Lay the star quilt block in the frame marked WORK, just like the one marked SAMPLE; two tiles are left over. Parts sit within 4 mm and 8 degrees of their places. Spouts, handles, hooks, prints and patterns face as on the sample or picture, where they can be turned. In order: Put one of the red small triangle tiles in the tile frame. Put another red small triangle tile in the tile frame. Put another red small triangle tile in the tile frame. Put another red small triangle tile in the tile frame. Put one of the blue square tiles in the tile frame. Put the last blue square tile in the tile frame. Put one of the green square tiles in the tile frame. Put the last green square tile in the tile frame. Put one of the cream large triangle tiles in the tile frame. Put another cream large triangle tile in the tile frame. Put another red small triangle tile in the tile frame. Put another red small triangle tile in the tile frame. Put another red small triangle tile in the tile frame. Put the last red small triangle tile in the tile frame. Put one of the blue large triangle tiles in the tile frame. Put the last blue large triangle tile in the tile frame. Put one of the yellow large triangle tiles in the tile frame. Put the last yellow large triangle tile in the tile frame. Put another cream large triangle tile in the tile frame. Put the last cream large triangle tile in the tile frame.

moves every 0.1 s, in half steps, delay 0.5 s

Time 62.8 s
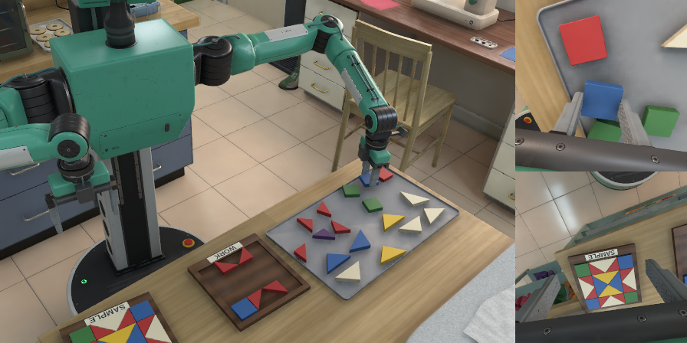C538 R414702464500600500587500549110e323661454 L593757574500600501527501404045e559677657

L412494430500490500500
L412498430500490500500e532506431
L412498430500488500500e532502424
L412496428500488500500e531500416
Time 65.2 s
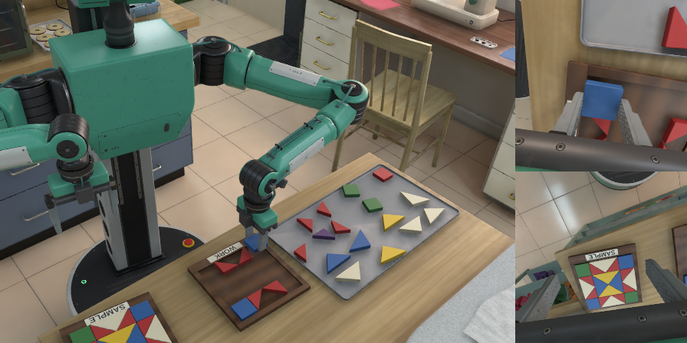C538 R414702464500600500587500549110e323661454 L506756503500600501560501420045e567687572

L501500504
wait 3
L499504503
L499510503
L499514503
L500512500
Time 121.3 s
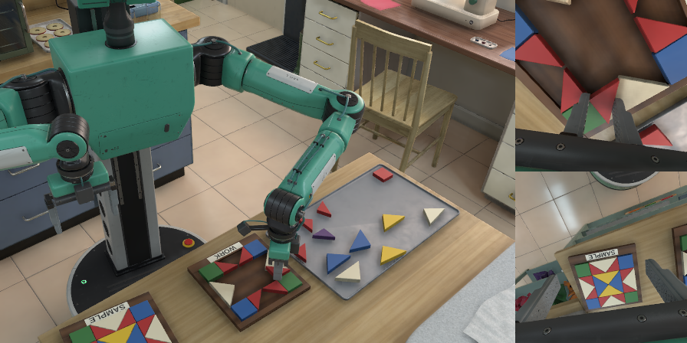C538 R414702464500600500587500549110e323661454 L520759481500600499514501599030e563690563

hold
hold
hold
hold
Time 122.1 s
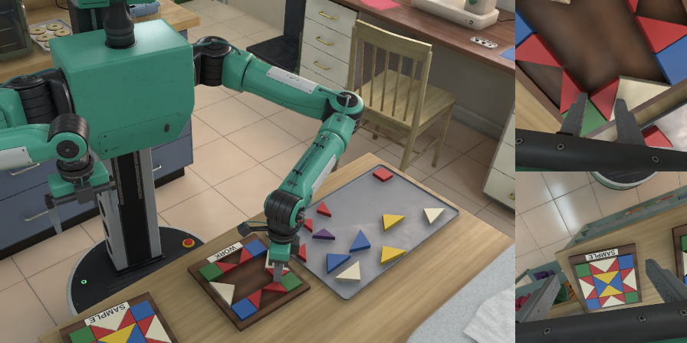C538 R414702464500600500587500549110e323661454 L520760481500600499514501599035e563690563

L503466509500504500500
L507460519500508500500
L514460533500514500500
L522466549500520500506e520476544
L531478565500528500500
L537488578500532500500
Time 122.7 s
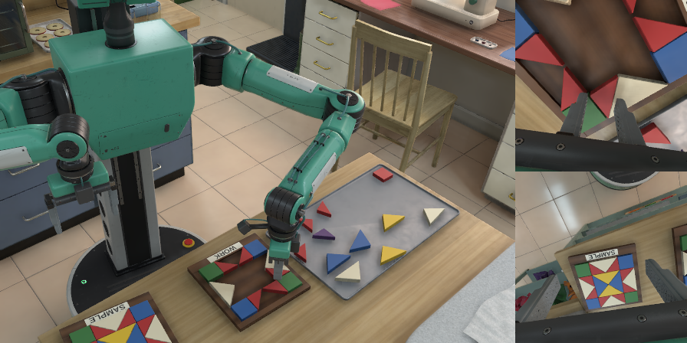C538 R414702464500600500587500549110e323661454 L520758481500600500514501599035e563690563

L539496584500534500500
L540498585502536499500
L539504584502536499500
L539508584502536499500
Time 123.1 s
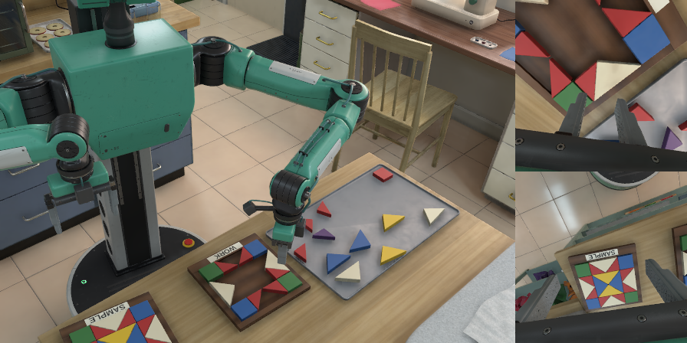C538 R414702464500600500587500549110e323661454 L524750488500600499525501597041e566685569

L537514584500534500500e508494591
L537518582500534500500e503490584
L533520571500530500500
L525520557500524500500
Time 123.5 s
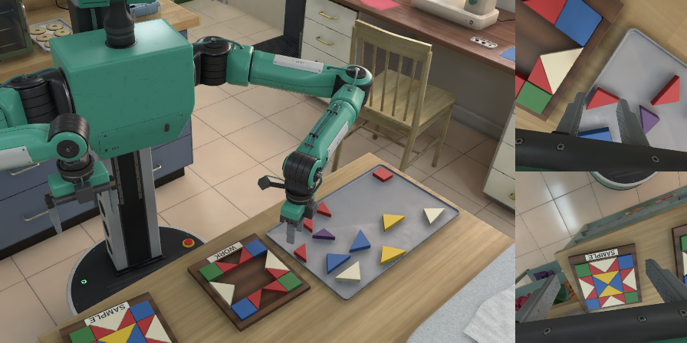C538 R414702464500600500587500549110e323661454 L532749506500600500549500587041e572684587

L519518540502516499500
L512516526502510499500
L504508511500506500500
L500502504
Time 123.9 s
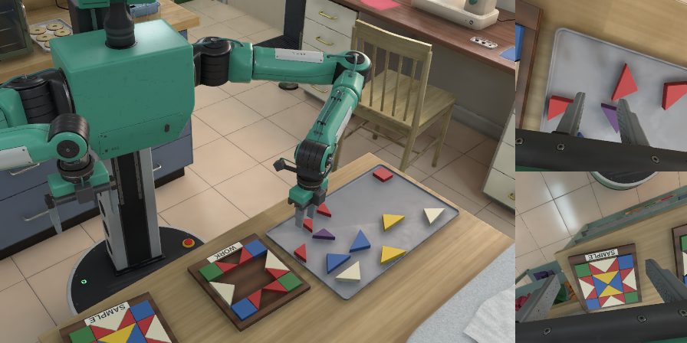C538 R414702464500600500587500549110e323661454 L540753523500600499569501572041e573682607

hold
hold
hold
hold
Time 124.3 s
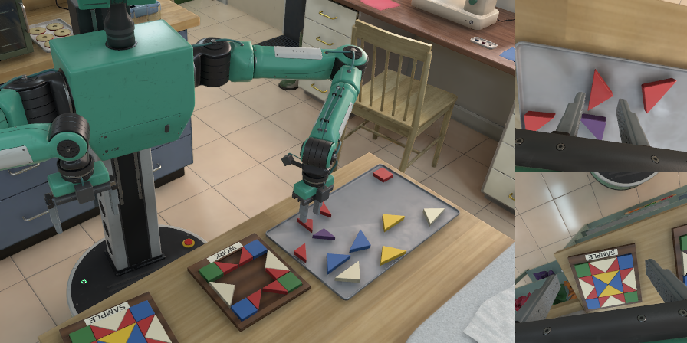C538 R414702464500600500587500549110e323662455 L544757530499600500577500564041e573683616

L497498499
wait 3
L499510503
L501518502
L501522502
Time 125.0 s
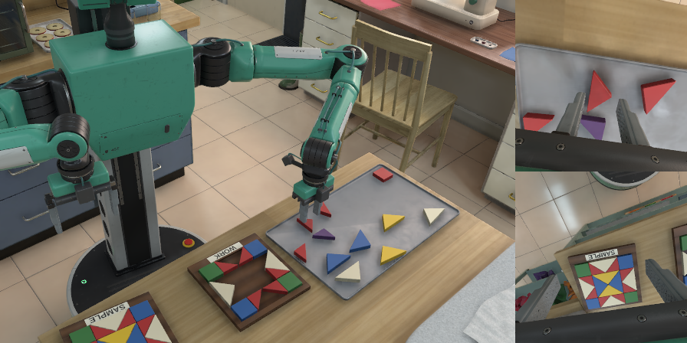C538 R414702464500600500587500549110e323662454 L544757530499600500577501564041e573683617

L498520501
L498514501
L498504501
hold
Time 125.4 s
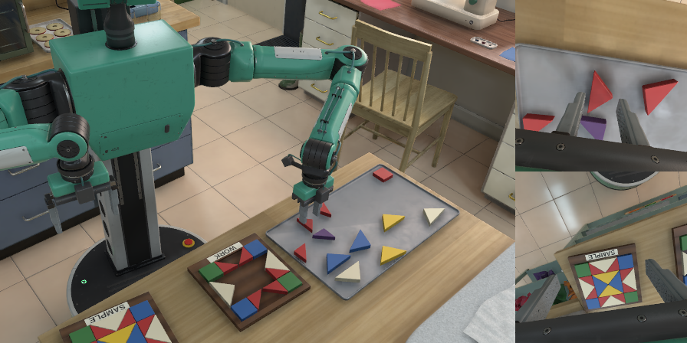C538 R414702464500600500587500549110e323662454 L544758530499600500577501564041e573683616

L498498501500500500484
hold
hold
hold
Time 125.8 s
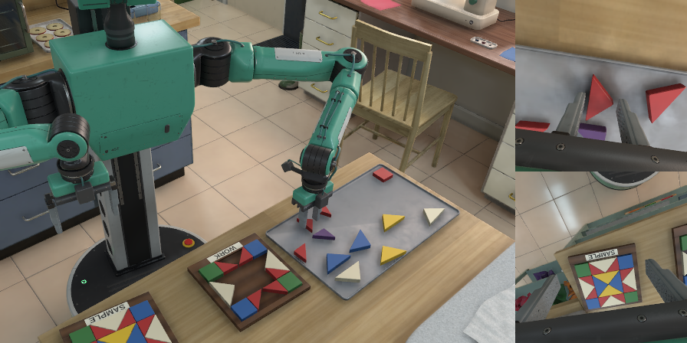C538 R414702464500600500587500549110e323662454 L544762530499600500577501564041e573685616

hold
L498498501500500500493
L498498501500500500504
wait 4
L499488503
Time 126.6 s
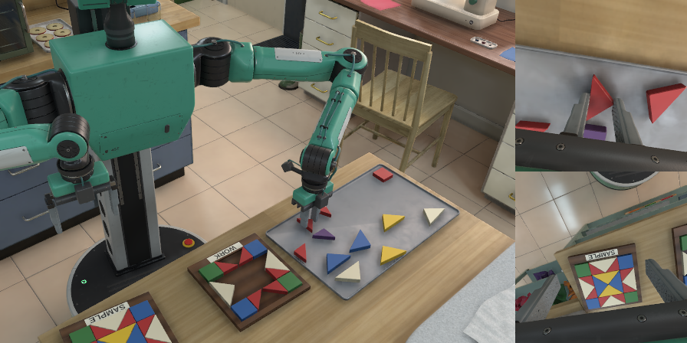C538 R414702464500600500587500549110e323662454 L544762530499600500577501564030e573685616

L498476501
L493464494500502500500
L486458486500506500500
L476456468500512500500
L466460453500518500500
L453470436500524500500e501494416
L444476425500526500500e499494398
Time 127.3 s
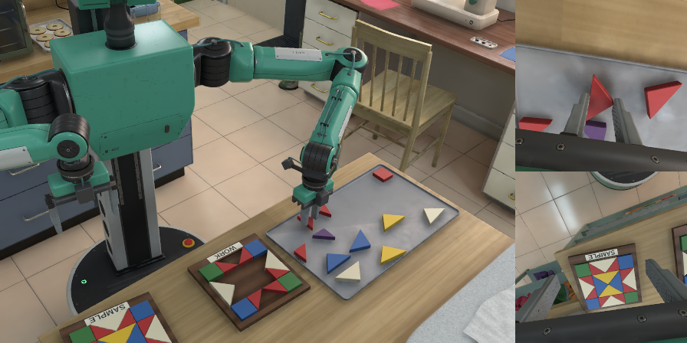C538 R414702464500600500587500549110e323662454 L544759529499600500577501564030e573684616

L440486418499528498500e491498388
L440496418499530498500e486506392
L438496418498530501500e480500394
L439500422500530500500
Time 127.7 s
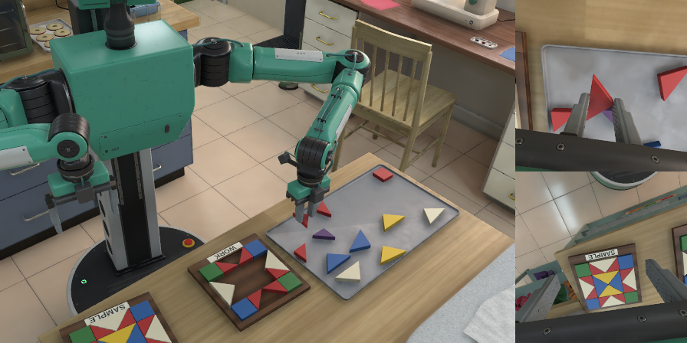C538 R414702464500600500587500549110e323662454 L538751522499600500583501556030e573683609

L441494420500530500500
L440498418500530500500
L442502419498528501500
L440506418498530501500
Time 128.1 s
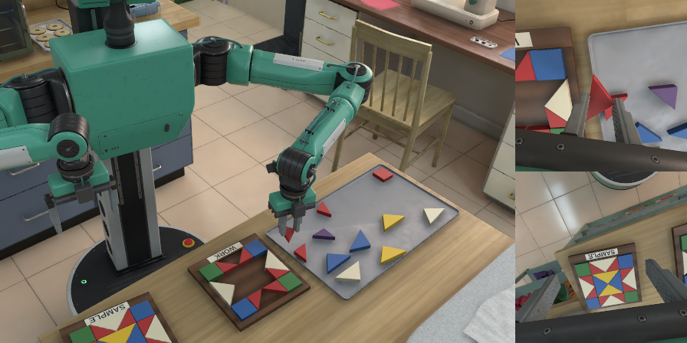C538 R414702464500600500587500549110e323661454 L526749505500600500593500537030e572682588

L441510420498530501500e447508409
L441514421497528499500e445504414
L451518431497524499500
L460522444498520501500
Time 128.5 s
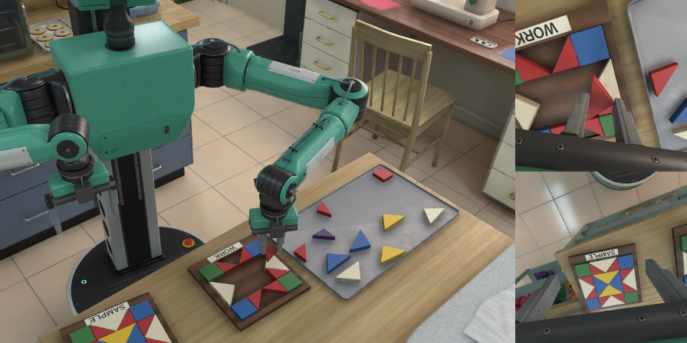C538 R414702464500600500587500549110e323662455 L514749487500600501599500516030e566683567

L474518463498514501500
L484514480500508500500
L493508492500504500500
hold
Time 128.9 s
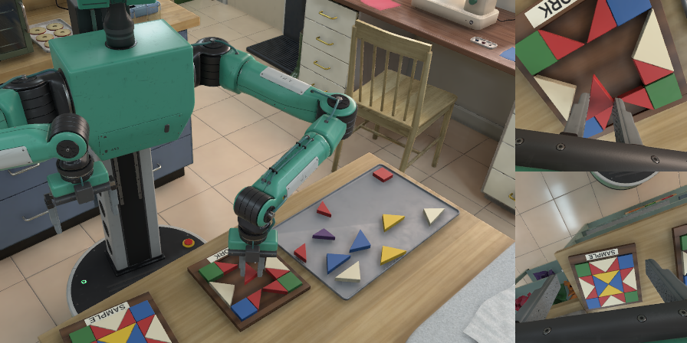C538 R414702464500600500587500549110e323661454 L501752470500600501600500496030e555684548

hold
L501498502
hold
hold
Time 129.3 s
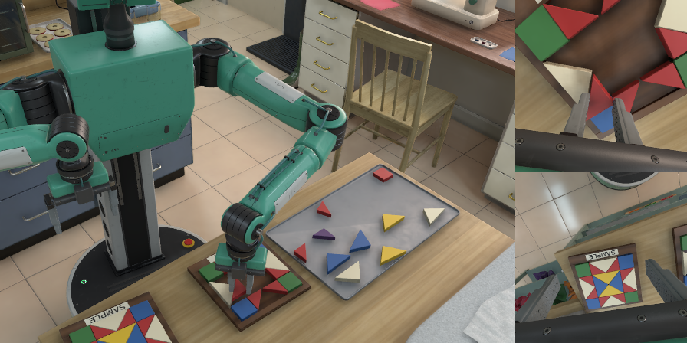C538 R414702464500600500587500549110e323662455 L496756463500600501599501487030e548687540

hold
hold
L501498504
L502498506
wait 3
L501504502
L501508502
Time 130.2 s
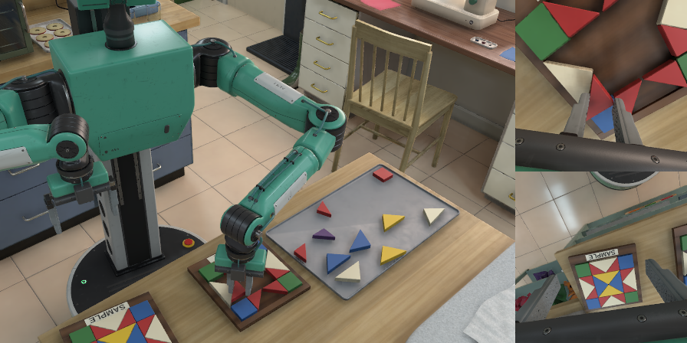C538 R414702464500600500587500549110e323662455 L496756463499600501599501486030e548687539

L499512503
L499512503
L498510501
L497506497
L497504499
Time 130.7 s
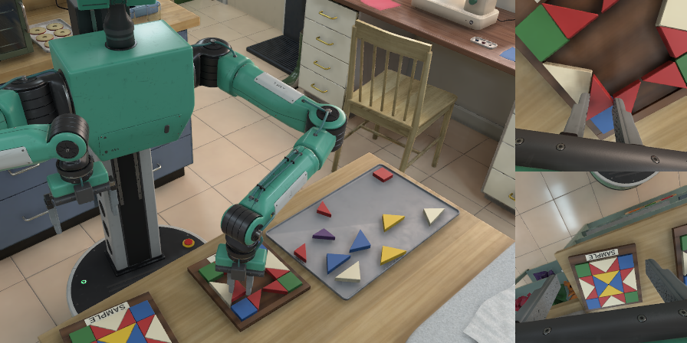C538 R414702464500600500587500549110e323662455 L496756463499600501599501486030e548687540

L500504500
L501502502
L501500502500500500510
L501498502500500500505
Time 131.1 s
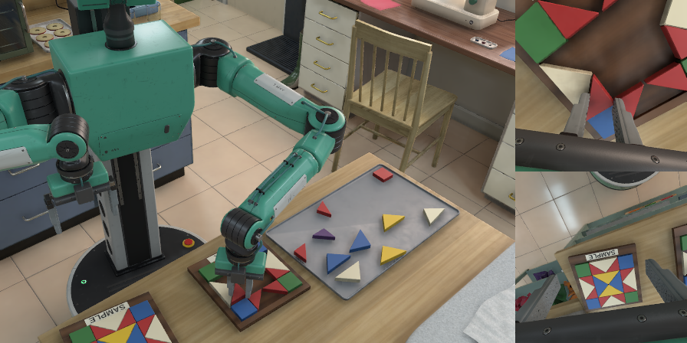C538 R414702464500600500587500549110e323662455 L496759463499600501599501486030e548689539

hold
hold
hold
hold
